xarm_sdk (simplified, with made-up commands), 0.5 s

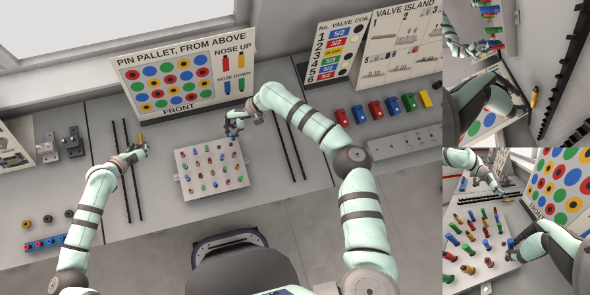R 528 -87 96, -57 28 -77, 64 74 -21, 3, tips 13 27 105, 13 49 105, 6 37 57. L 586 225 44, 75 -1 -66, 1 100 0, 13, tips 13 -21 104, 13 -57 105, 5 -36 62. Base. Camera 240 21 1088, 25 -6 -97, -24 -97 0
right.set_servo_cartesian([528.1, -87.1, 96.5, -164.9, -36.7, 129.7])
right.set_gripper_position(30)
right.move_thumb(12.6, 27.5, 104.6)
right.move_index(13.4, 48.7, 105.5)
right.move_middle(5.7, 37.1, 56.7)
left.set_servo_cartesian([585.9, 224.7, 43.9, -179.7, 48.6, 179.6])
left.set_gripper_position(137)
left.move_thumb(12.9, -21.3, 104.5)
left.move_index(13.1, -57.4, 104.9)
left.move_middle(4.7, -36.5, 62.3)
base.move(0.0, 0.0, 0.0)

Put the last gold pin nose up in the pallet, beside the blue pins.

right.set_servo_cartesian([526.3, -77.7, 87.0, -162.5, -43.0, 122.7])
right.set_gripper_position(0)
right.move_thumb(13.1, 31.9, 103.3)
right.move_index(14.2, 43.6, 103.9)
right.move_middle(5.6, 37.1, 56.0)
left.set_servo_cartesian([585.1, 224.1, 37.2, -179.9, 50.2, 177.0])
left.set_gripper_position(144)
left.move_thumb(12.8, -21.4, 104.5)
left.move_index(13.0, -57.7, 105.0)
left.move_middle(4.6, -36.5, 62.4)
base.move(0.2, 0.0, 0.0)
